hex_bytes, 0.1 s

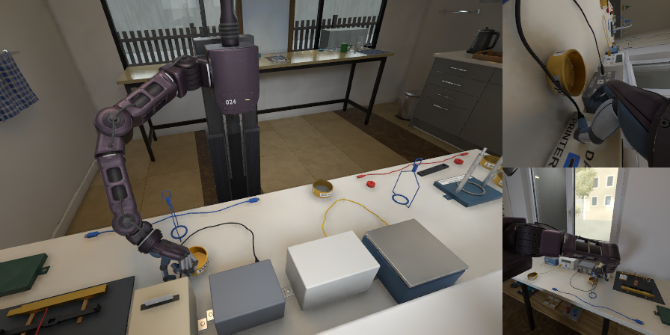R -204 571 309, 16 80 -58, 96 0 26, 15, tips 14 20 91, 14 58 91, 5 37 62, -9 34 53, -18 33 49. Base. Camera 616, -2 58 81, 100 4 0

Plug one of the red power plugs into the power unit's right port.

7FF7F47058808088D4D177FC80E7FA8017F47FE80080080080080080F7FF7F880F7FD8017FD
